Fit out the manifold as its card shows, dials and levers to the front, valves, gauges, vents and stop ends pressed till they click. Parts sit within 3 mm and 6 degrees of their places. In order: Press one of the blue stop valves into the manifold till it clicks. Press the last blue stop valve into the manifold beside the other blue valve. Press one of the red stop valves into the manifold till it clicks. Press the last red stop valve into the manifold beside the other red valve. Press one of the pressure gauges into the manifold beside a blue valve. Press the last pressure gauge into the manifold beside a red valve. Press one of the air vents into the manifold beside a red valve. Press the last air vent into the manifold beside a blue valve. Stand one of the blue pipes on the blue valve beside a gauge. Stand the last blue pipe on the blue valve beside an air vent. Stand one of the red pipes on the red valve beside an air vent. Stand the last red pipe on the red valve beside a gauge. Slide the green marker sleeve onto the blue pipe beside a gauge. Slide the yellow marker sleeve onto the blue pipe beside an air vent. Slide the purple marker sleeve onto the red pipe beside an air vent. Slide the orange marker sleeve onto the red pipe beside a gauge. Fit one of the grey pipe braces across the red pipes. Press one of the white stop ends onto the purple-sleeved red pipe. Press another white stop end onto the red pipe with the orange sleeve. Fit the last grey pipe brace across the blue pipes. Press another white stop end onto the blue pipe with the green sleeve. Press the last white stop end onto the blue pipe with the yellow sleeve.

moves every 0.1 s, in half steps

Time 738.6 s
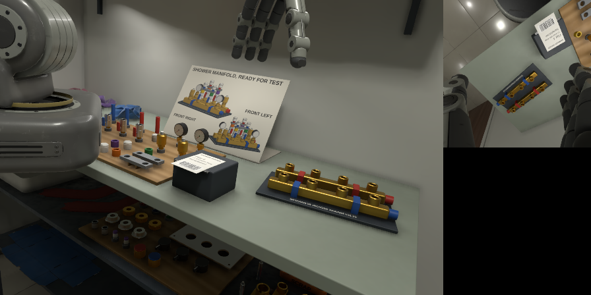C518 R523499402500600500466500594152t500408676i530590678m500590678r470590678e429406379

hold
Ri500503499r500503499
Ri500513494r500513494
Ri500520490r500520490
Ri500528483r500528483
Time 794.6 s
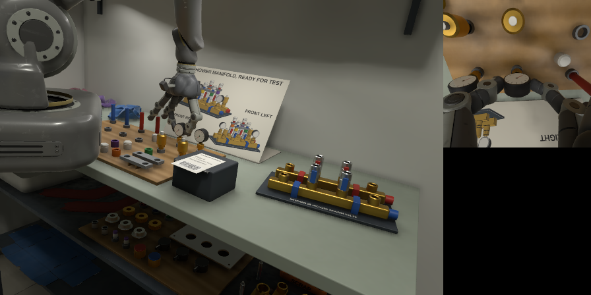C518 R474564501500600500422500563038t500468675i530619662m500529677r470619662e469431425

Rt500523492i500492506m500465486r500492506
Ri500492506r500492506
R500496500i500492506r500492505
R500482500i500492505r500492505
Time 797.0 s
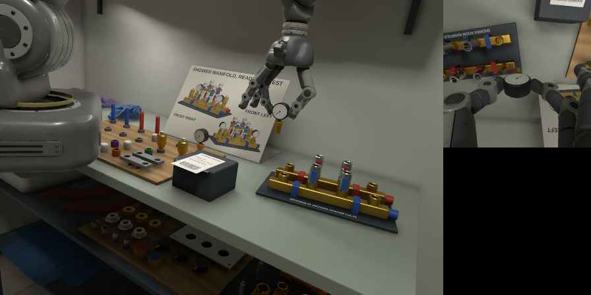C518 R545531449501600499416501555037t500469675i530597676m500529677r470595676e476421390

R585498437498496498500
R585498439498496498500
R583498441500496498500
R583500439
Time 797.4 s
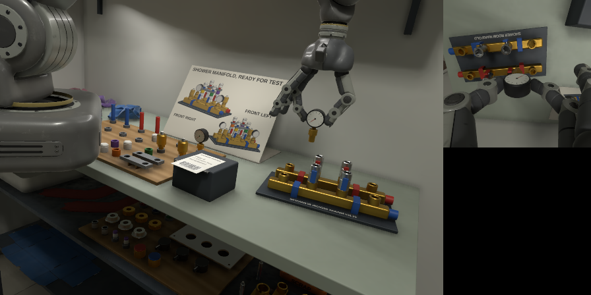C518 R564531435501600499415502552037t500469675i530597676m500529677r470595676e484426386

R583504439498498498500
R583508441498496498500
R583514441500496498500
R581524440
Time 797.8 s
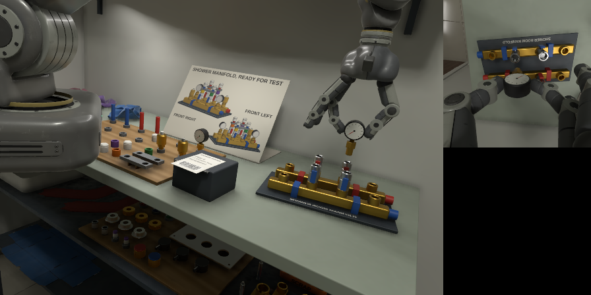C518 R582533421502600499413502550037t500469675i530597676m500529677r470595676e494434382

R576536444500498500500
R564552454
R548564465498498498500
R528560480
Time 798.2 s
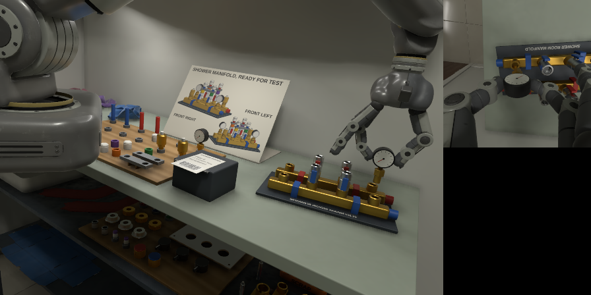C518 R595546412501600498413502548037t500469675i530597676m500529677r470595676e505447380

R511546494
R502524500
hold
hold
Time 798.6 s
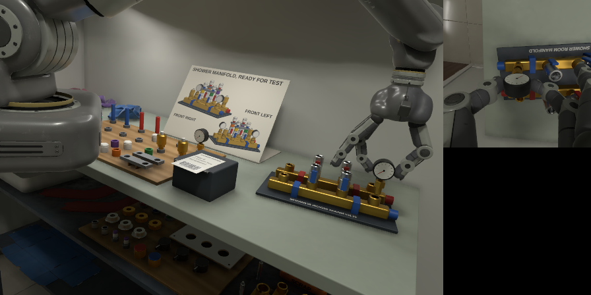C518 R596550412502600498413503548037t500469675i530597676m500529677r470595676e507450380

hold
hold
R500502500
R498506500
R498510502
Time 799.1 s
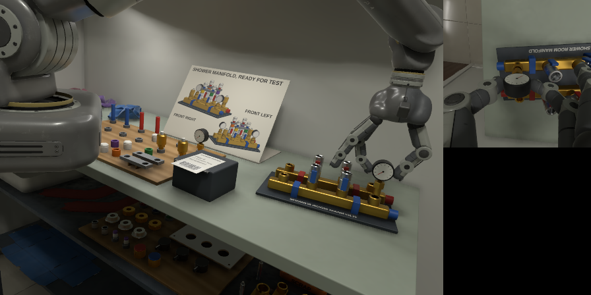C518 R596551412502600498413503548037t500469675i530597676m500529677r470595676e507450380

R500510500
R500510500
R500510500
R500510500
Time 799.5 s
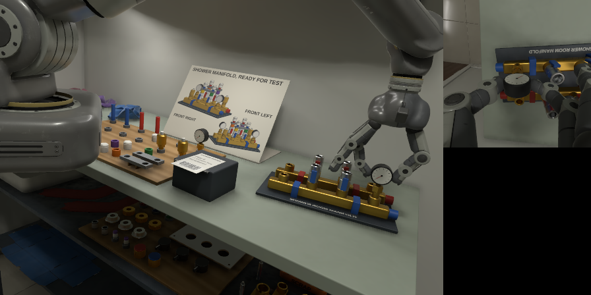C518 R596554412502600498413503548037t500469675i530597676m500529677r470595676e507451380

R500510500
R500510500
R500510500
R500510500
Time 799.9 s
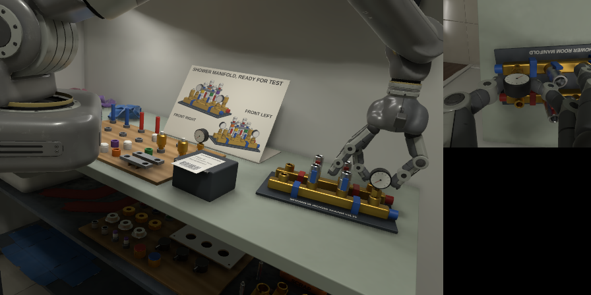C518 R596556412502600498413503548037t500469675i530597676m500529677r470595676e508452380

R500510500
R498510500
R498514500
R498514500
R498514500
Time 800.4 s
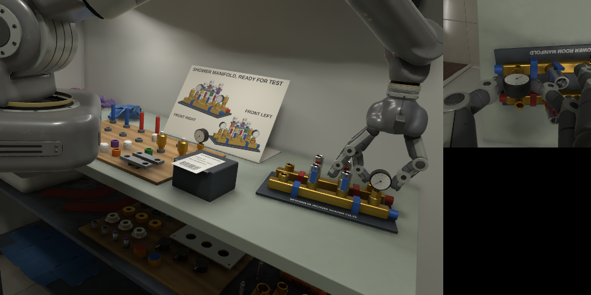C518 R596557412503600499413503548037t500469675i530597676m500529677r470595676e508452380

hold
hold
R498506500
R498498500
R498498500
R498498500
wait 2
Rt500512497m500482495
Rt500499500m500499500
Rt500499500m500501500
Rt500498500m500503500
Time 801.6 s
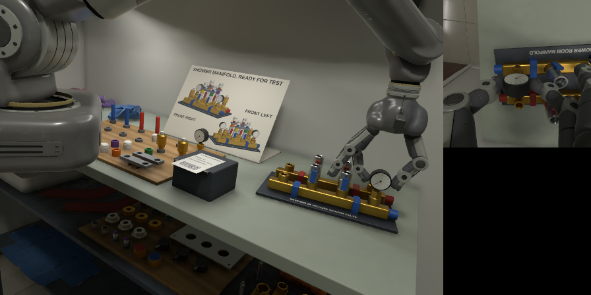C518 R596557412502600498413503548041t500466676i530597676m500530678r470595676e508452380

Rt500497500m500503500
Rm500503500
hold
Ri500505497r500505497
R500488500t500497500i500516491m500504500r500516491
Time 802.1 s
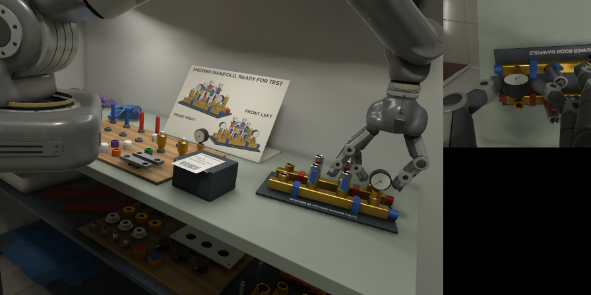C518 R596557412502600498413503548047t500463676i530597676m500534678r470595676e508452380

R500464500t500497500i500517490r500520488
R489446508t500494500i500516489m500506500r500519488e483474493
R466442525i500512491r500512492e472460497
R442452543i500511491r500509494
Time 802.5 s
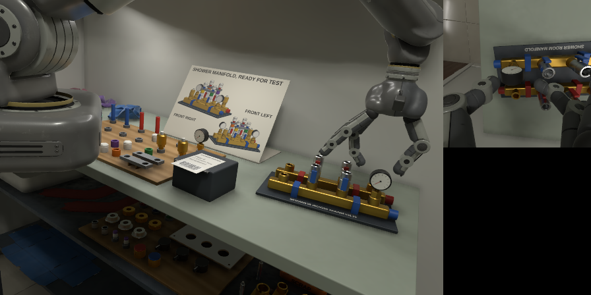C518 R592547414503600499413503549057t500459676i530617663m500539678r470617663e504446379

R423472558500502500500r500507494
R415488563502502502500
R413496563i500502498
R415500563500502502500r500505496
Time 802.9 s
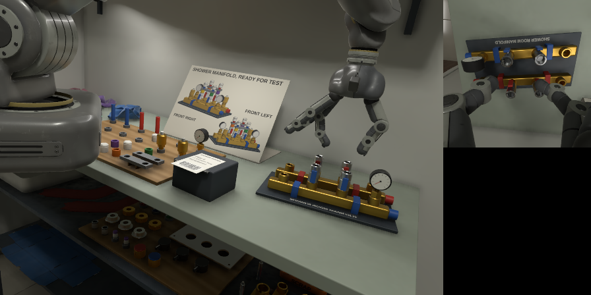C518 R577543426503600499413503549059t500457676i530624658m500540678r470620661e494435382

R412502565r500505496
R412504565502502502500
R415506561502502502500r500503497
R415506563
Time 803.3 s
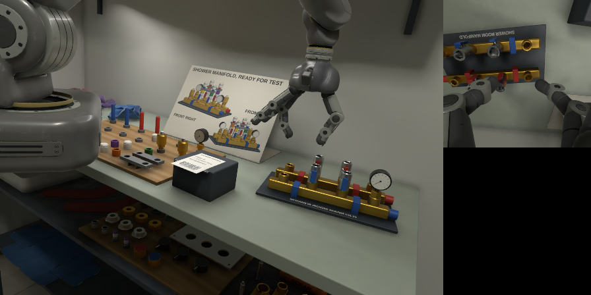C518 R555544442502600499414502551059t500457676i530625657m500540678r470624658e486428387

R412504565500502502500
R413504563
R415504563502502502500
R415506563
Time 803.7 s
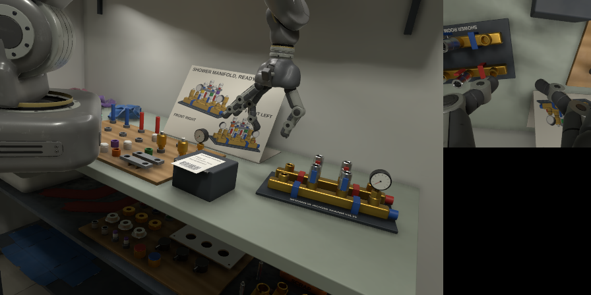C518 R536545456501600499415501553059t500457676i530625657m500540678r470625657e480424393

R413504563
R413506563500502502500
R415506563
R415508563502502502500
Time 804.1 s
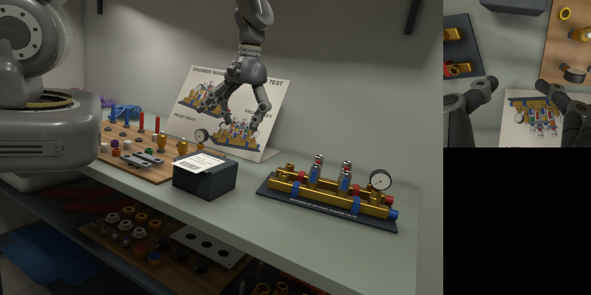C518 R517546470501600499416501554059t500457676i530625657m500540678r470625657e474422400

R413508563
R415514561
R419518560
R433524550502502500500
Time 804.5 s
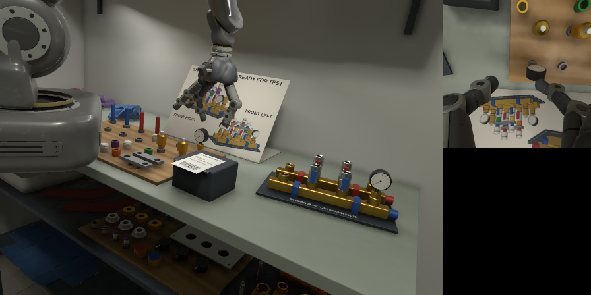C518 R498549484500600500416500554059t500457676i530625657m500540678r470625657e471423408

R456528533
R477524516
R491510505
hold
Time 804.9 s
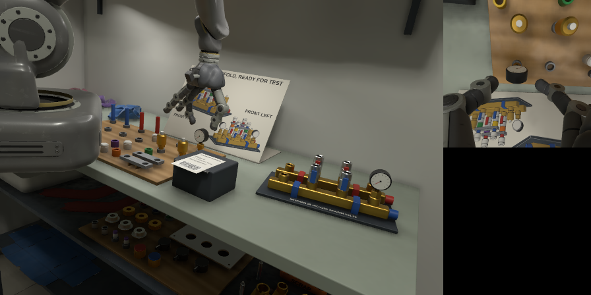C518 R492554489500600500417500555059t500457676i530625657m500540678r470625657e471425412

hold
R502500500
R502510500
R502526500498498500500
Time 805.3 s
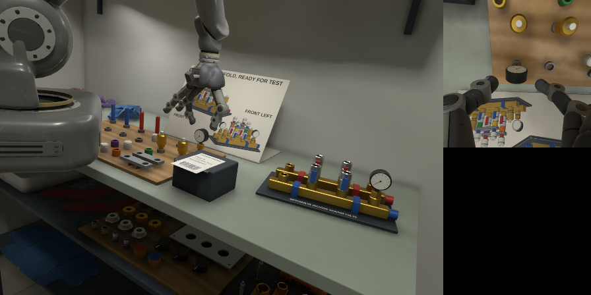C518 R491555489500600500417500555059t500457676i530625657m500540678r470625657e471425413

R504538501
R502540502
R500532500t500505500m500496500
R500518500502500500500
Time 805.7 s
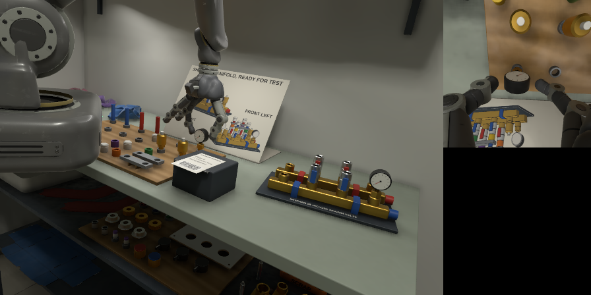C518 R492563489500600499416500554058t500458676i530625657m500539678r470625657e474429416

R500510498t500512500m500489500
Rt500512500m500489500
Rt500511500m500489500
Rt500505499i500498502m500493499r500498502
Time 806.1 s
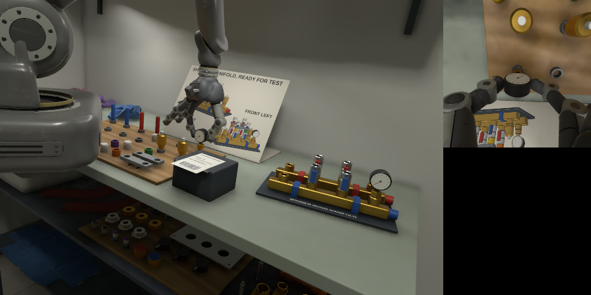C518 R492564489500600500416500554040t500468676i530625657m500531678r470625657e475430416

Rt500512496i500493506m500480493r500493506
Rt500520492m500467486
Rt500521492i500492506m500466486r500492506
R500498500t500523492i500492506m500465486r500492506
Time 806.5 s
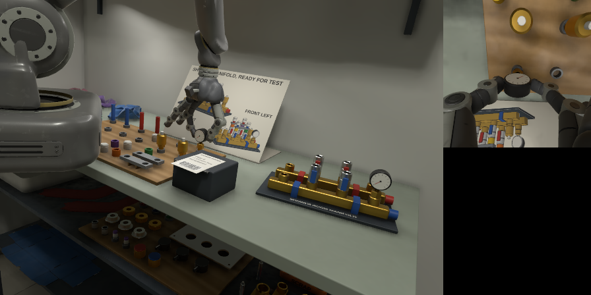C518 R492564489500600500416500554037t500469675i530618663m500529677r470618662e475430417

Ri500492506r500492506
Ri500492505r500492505
R500496500i500492505r500492505
R500484500i500492505r500492505
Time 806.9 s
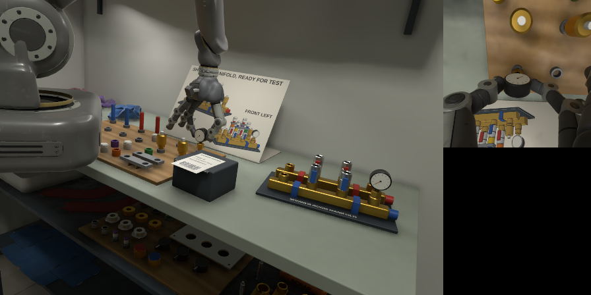C518 R492564489500600500416500554037t500469675i530608669m500529677r470608669e475429416

R502468498i500492505r500492505
R518454489i500492505r500492505
R540448476498498500500
R565456462498496500500
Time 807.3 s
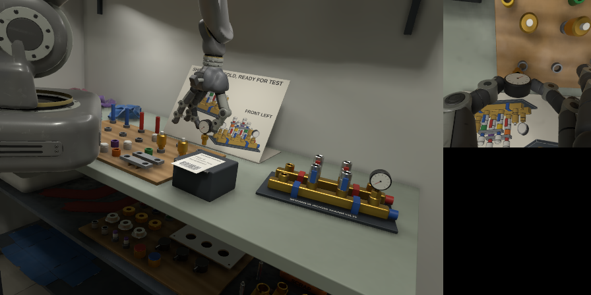C518 R496555486500600500416500554037t500469675i530599675m500529677r470599675e473426411

R579468454500494500500
R585478451500494500500
R585482449498494500500
R585484451498492500500
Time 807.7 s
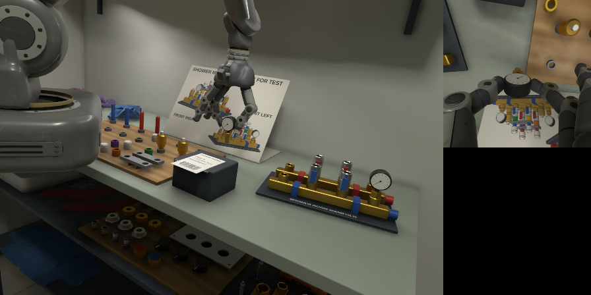C518 R514549476500600500413501549037t500469675i530598676m500529677r470598675e476425403

R585486451498492498500
R587488450500492498500
R587490450500492498500
R587492450498492498500
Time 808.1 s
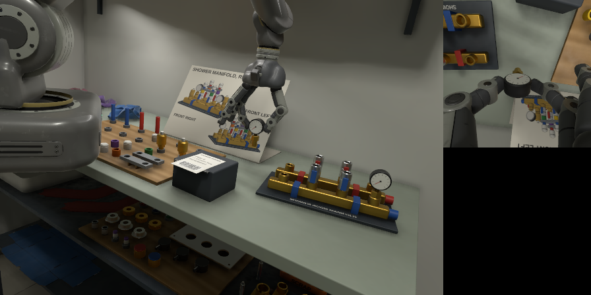C518 R534546465501600500410501543037t500469675i530598676m500529677r470598676e482427397

R585496449498494498500
R581502453500494498500
R574508455500494500500
R554518468
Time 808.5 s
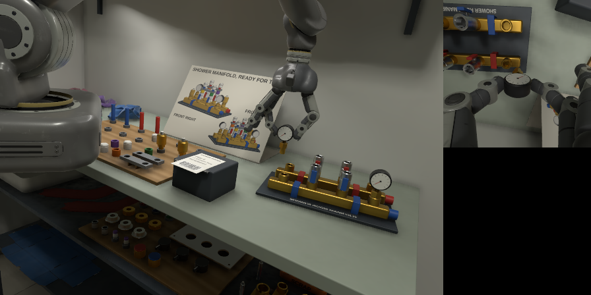C518 R551547454501600499408502539037t500469675i530598676m500529677r470598676e489431393

R531526483498500498500
R511516494
R500504500
hold
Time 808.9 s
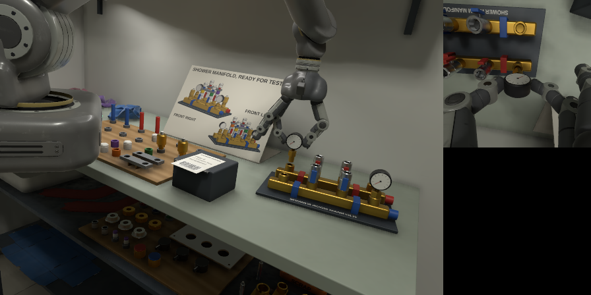C518 R556550452502600499408502539037t500469675i530598676m500529677r470598676e492434393

hold
R500500500
R502504500
R502508498
